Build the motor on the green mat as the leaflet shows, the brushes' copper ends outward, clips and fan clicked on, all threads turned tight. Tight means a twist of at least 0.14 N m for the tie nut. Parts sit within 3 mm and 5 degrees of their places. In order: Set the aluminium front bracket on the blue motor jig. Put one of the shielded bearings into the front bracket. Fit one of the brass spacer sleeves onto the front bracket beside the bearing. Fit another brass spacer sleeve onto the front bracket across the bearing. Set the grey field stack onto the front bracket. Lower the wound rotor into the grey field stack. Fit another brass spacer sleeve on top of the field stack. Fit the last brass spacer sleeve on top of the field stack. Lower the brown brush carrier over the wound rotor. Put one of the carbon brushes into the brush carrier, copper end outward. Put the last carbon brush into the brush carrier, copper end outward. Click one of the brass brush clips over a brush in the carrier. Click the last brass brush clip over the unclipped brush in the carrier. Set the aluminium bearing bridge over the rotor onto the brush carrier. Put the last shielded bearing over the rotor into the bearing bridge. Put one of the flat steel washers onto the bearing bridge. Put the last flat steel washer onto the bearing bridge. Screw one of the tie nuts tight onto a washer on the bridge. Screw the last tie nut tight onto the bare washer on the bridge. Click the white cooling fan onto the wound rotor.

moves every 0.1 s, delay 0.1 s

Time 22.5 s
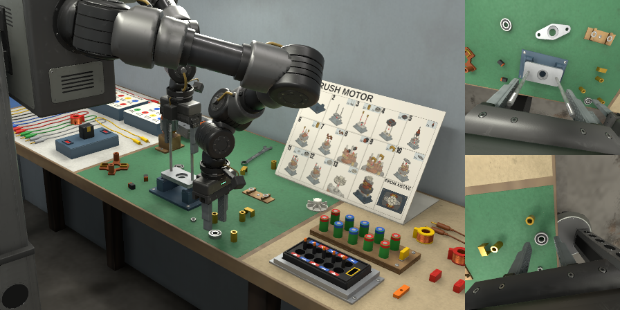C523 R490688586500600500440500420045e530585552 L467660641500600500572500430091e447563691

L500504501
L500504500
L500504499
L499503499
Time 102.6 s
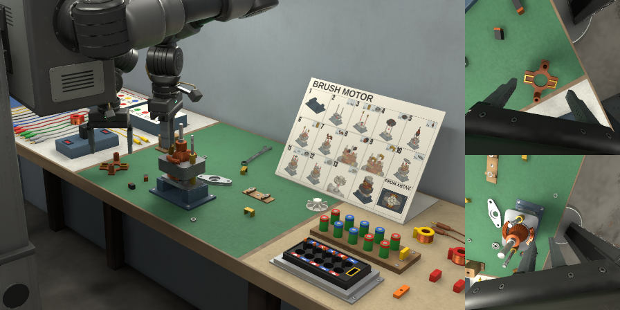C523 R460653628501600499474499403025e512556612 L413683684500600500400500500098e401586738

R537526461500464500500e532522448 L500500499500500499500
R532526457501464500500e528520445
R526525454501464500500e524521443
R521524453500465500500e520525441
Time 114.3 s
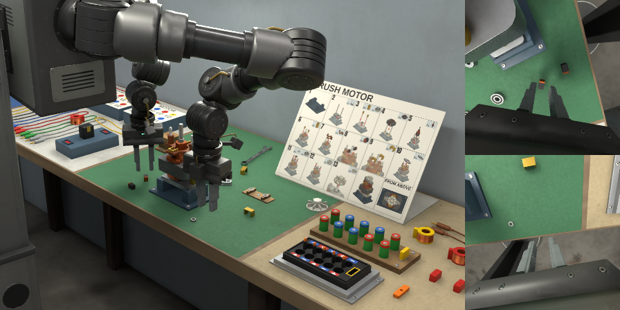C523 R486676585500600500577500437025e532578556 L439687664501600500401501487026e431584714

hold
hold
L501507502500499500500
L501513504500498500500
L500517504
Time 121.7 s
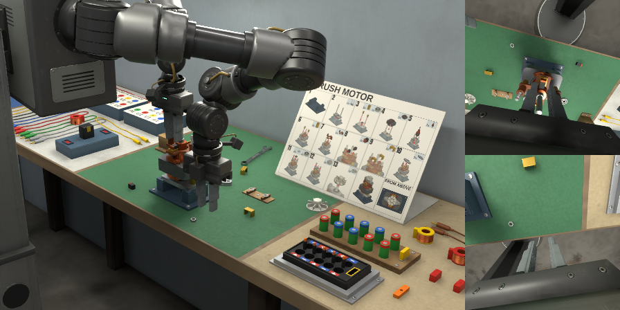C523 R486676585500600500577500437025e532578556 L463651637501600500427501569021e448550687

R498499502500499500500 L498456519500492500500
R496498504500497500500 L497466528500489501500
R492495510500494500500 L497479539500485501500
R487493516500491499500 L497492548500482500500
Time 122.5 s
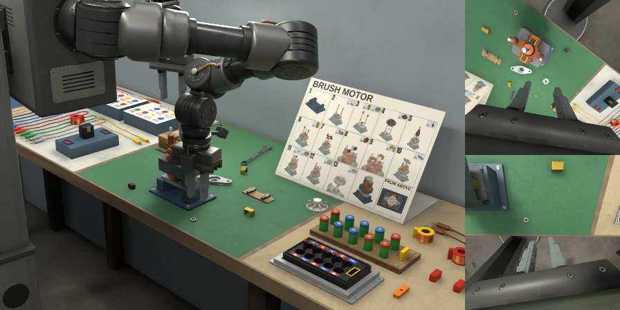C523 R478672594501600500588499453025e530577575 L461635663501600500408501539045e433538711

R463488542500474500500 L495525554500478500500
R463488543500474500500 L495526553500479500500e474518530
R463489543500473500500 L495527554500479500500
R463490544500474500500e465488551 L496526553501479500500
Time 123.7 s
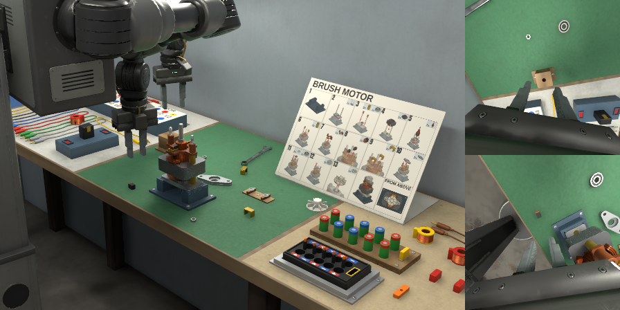C523 R437667643500600500587500550025e488572632 L456660720501600500407501464045e407558738

R491540512501493500500e488543497
R495533506501497500500e495540492
R499522501501499500500e498527493
R501513500
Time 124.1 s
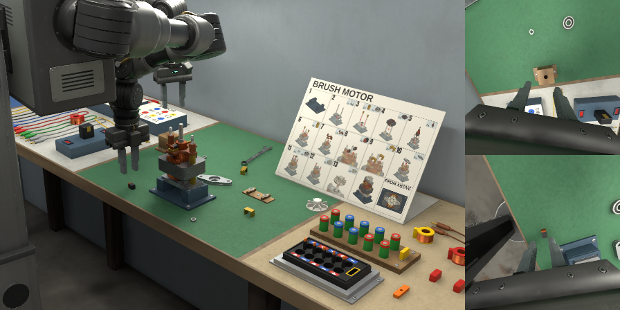C523 R430684650500600500577500563025e482587633 L455661723501600500408501460045e406558738

R501505499500500500500
hold
hold
R500500500
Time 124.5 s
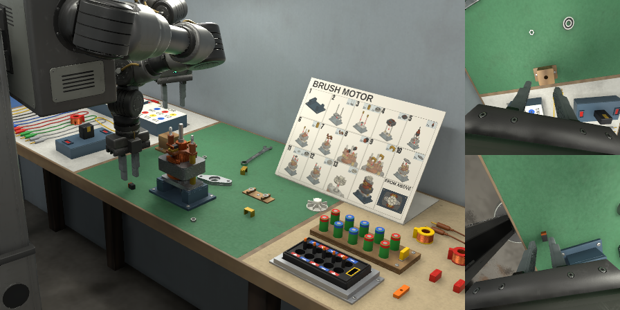C523 R431687650500600501577500564025e482591632 L456661723501600500408501460045e406558738

hold
hold
hold
hold
R501506502
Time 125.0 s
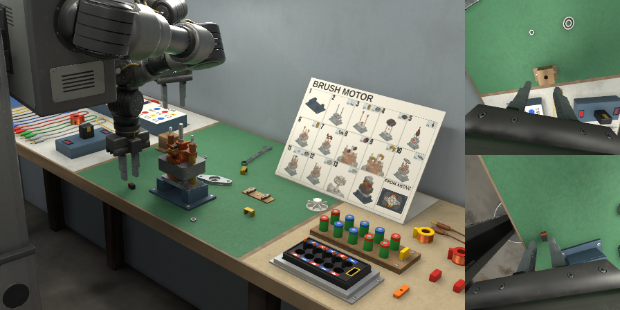C523 R431687650500600501577500564025e482591632 L456661723501600500408501460045e406558738

R503512504500501500500e500515494
R503517503e500522491
R501516501e499520492
R500511500
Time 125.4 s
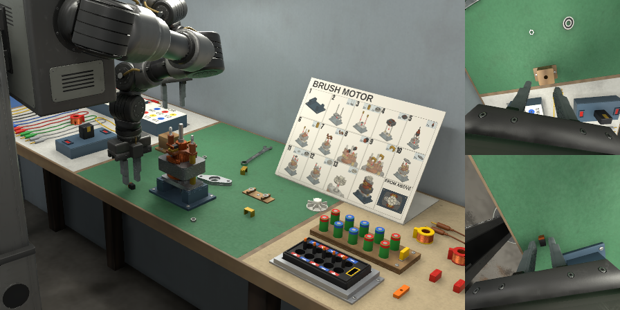C523 R431691651500600500578500563025e482595630 L456661723501600500408501460045e406558738

hold
hold
R499500500500500500485
hold
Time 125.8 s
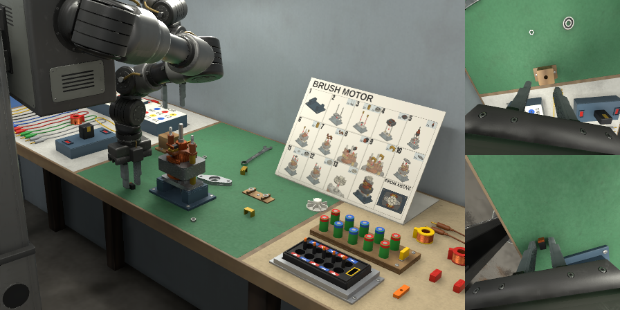C523 R431694651500600500578500563025e481598629 L456661723501600500408501460045e406558738

hold
hold
R500500500500500500497
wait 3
R500496499
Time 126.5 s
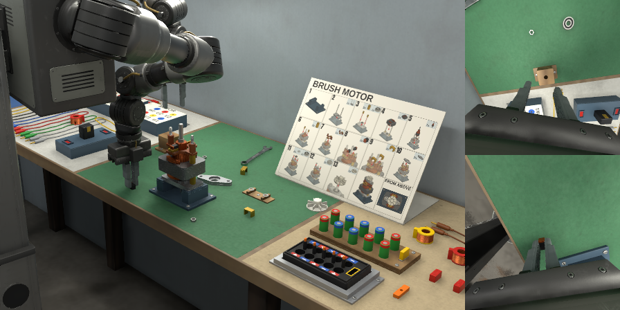C523 R431694652500600500578500563011e481598629 L456661723501600500408501460045e406558738

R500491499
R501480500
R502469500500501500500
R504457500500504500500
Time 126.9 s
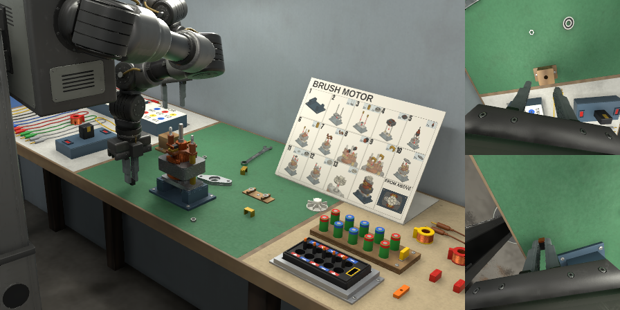C523 R431689652500600501578500563011e482596630 L456661723501600500408501460045e406558738

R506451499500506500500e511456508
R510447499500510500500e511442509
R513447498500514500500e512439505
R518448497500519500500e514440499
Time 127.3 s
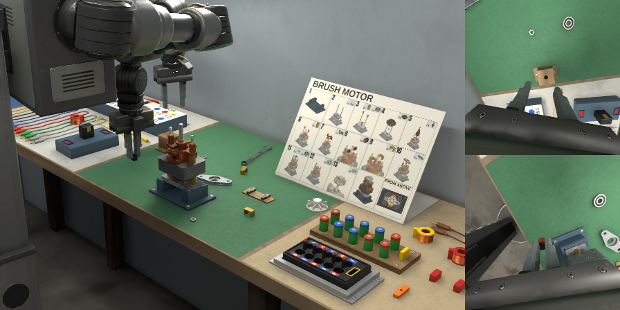C523 R434669651500600501584499555012e486580633 L456661723501600500408501460045e406558738

R523451497499523500500e518444492 Le500499500
R528453497499528500500e522453485
R531457496500531500500e524455480
R533462495500534500500e522457477
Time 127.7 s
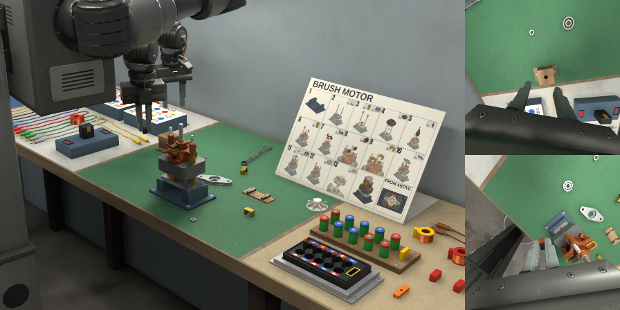C523 R442652650500600501596499529011e493558630 L456660723501600500408501460045e406558738

R534465496500535500500e524463474
R534470496499536500500e524474473
R535475496500536500500
R534488496500535500500
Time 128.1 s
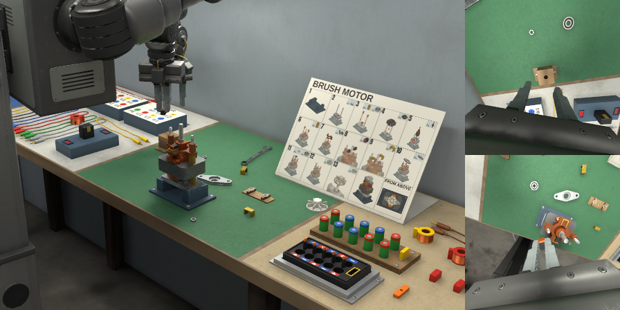C523 R457637648501600501597500476011e502544620 L456660723501600500408501460045e406558738

R532502496500533500500e515493481
R528521497499528500500e511505489
R523533498500522500500e508517495
R514539498500515500500e508531499
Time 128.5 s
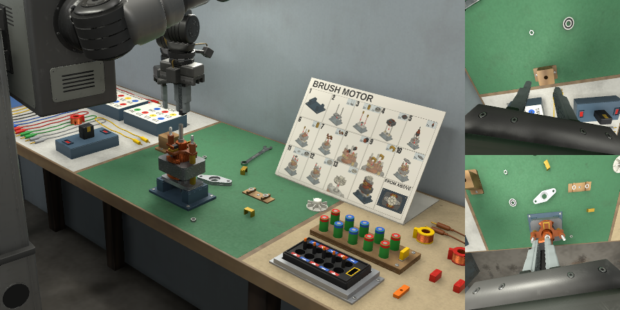C523 R469639647501600500579500438011e509541612 L456661723501600500408501460045e406558738

R509536499500509500500
R504527499500504500500
R501519499e503521500
R499510500e502513500
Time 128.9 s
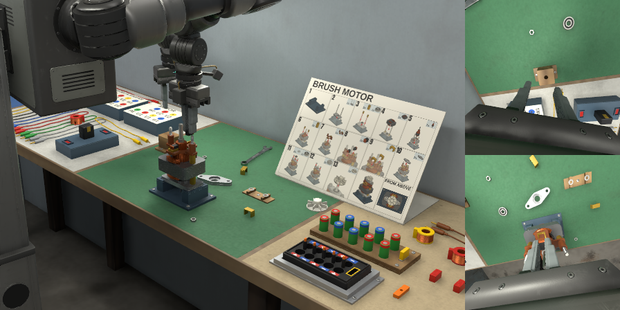C523 R473652647500600500571500430011e512552612 L456661723501600500408501460045e406558738

R499506500e501509500
hold
hold
hold
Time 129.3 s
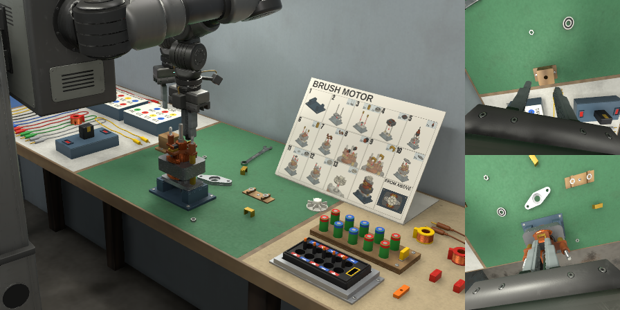C523 R472655647501600500571500430011e512556612 L456661723501600500408501460045e406558738

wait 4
R499501500
R499503499
R499504499
R499505499500499500500
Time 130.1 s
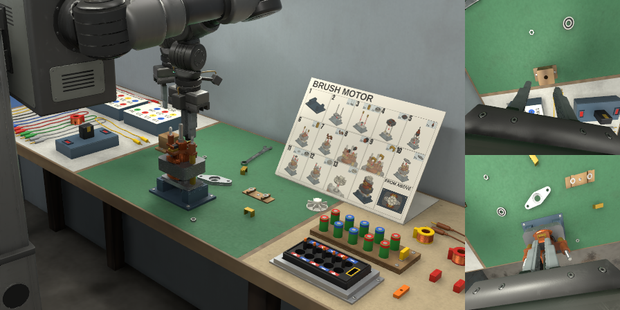C523 R472655647501600500571500430011e512557612 L456661723501600500408501460045e406558738

R499505499
R499505499
R500505500
R500505500
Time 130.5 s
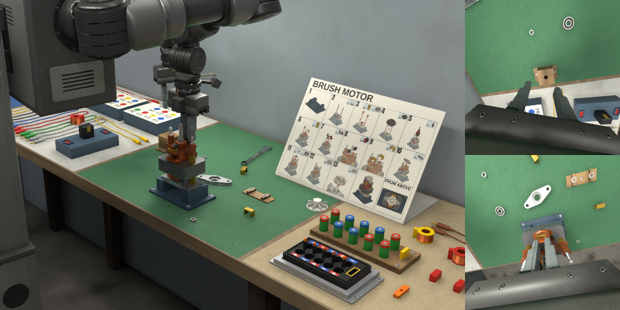C523 R472657646501600500572500430011e512558612 L456661723501600500408501460045e406558738

R500505500
hold
R500502500
R500500500
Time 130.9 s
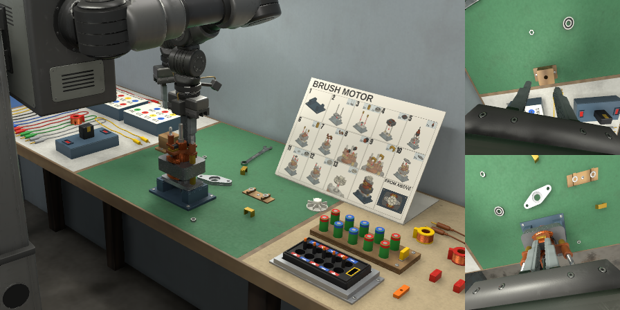C523 R472659646501600500572500430011e512560612 L456661723501600500408501460045e406558738

hold
hold
hold
hold
hold
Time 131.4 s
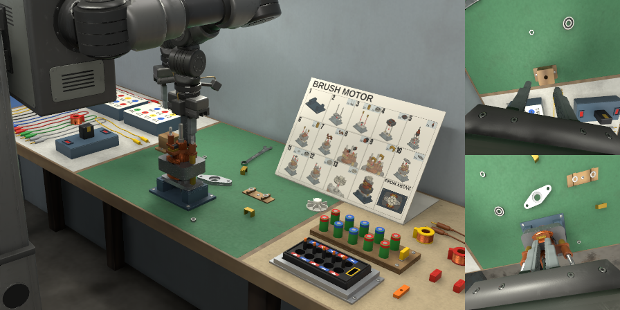C523 R472659646501600500572500430011e512560612 L456661723501600500408501460045e406558738

R500500500500500500510
hold
hold
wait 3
R500496499
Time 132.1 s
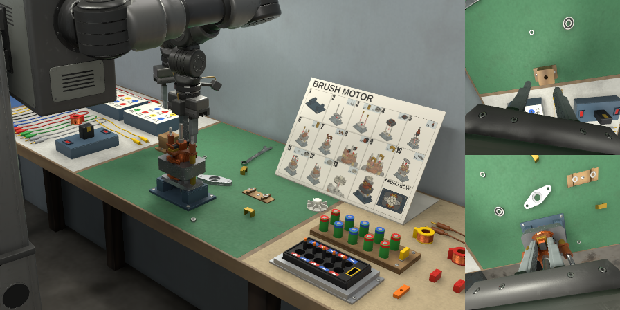C523 R472659647500600500572500430021e512560612 L456661723501600500408501460045e406558738

R500492500500501500517
R503489502500503500500
R507490506500506500500
R515496512500512500500
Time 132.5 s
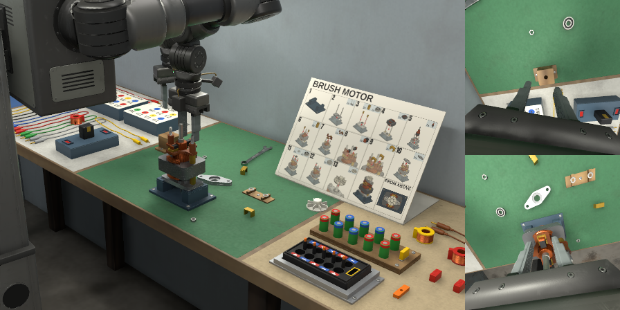C523 R472656647500600500571500429038e512558612 L456661723501600500408501460045e406558738

R523505518500519500500
R530516524500526500500
R535522529500530500500
R538526532500532500500
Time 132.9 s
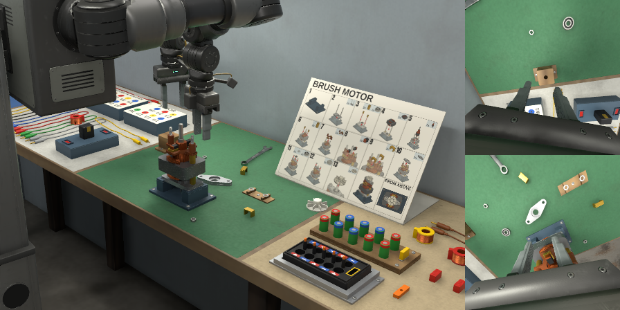C523 R482659655500600499547499412038e513560611 L456660723501600500408501460045e406558738

R539526533501533499500
R539528532501534499500
R538530531501533499500
R535534528500530500500
